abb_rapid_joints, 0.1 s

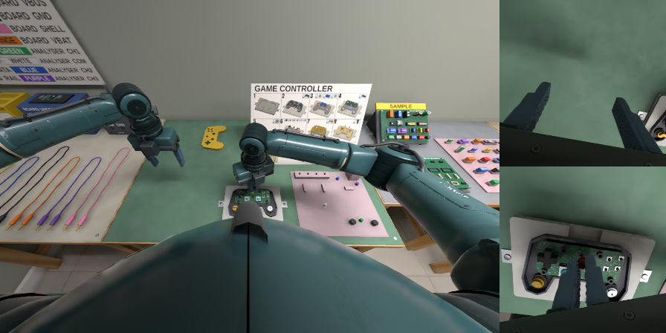R joints 63 17 -81 99 65 -94 57, 396 -13 58, -1 -1 -100, 37 -93 0, 8. L joints 75 55 -81 106 81 -89 49, 447 257 129, 0 0 -100, -1 -100 0, 75. Torso joints 418. Base. Head 0 52. Camera 105 0 535, 62 0 -78, -1 -100 0
T_ROB_R: MoveAbsJ [63.0,17.4,-81.1,98.6,65.3,-94.3,56.6], vmax, fine, tool0;
T_ROB_R: g_MoveTo 8.2;
T_ROB_L: MoveAbsJ [75.5,55.3,-81.0,105.5,81.2,-89.3,49.0], vmax, fine, tool0;
T_ROB_L: g_MoveTo 75.2;
Set_torso [417.8];
Set_base [0.0,0.0,0.0];
Set_head [-0.3,51.6];

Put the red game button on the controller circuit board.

T_ROB_R: MoveAbsJ [62.3,17.3,-81.5,98.1,64.3,-93.4,56.3], vmax, fine, tool0;
T_ROB_R: g_MoveTo 5.8;
T_ROB_L: MoveAbsJ [75.4,55.3,-80.9,105.5,81.3,-89.2,49.0], vmax, fine, tool0;
Set_base [0.1,0.0,0.0];
